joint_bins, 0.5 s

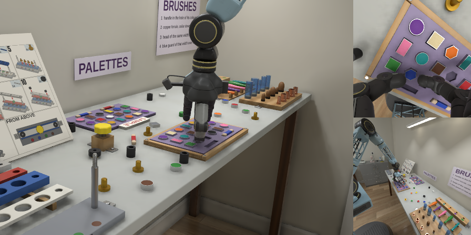R joints -36 38 -22 115 19 31 80, 620 167 27, 1 -6 -100, 20 -98 6, 20, tips 0 -23 158, 30 118 163, 0 20 160, -30 118 162. Torso joints 450. Camera 489 1177 375, 18 -94 -29, -98 -21 6

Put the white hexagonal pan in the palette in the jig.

164 122 142 124 108 128 61 39 128 128 128 128 131 125 128 128 128 128 131 126 128
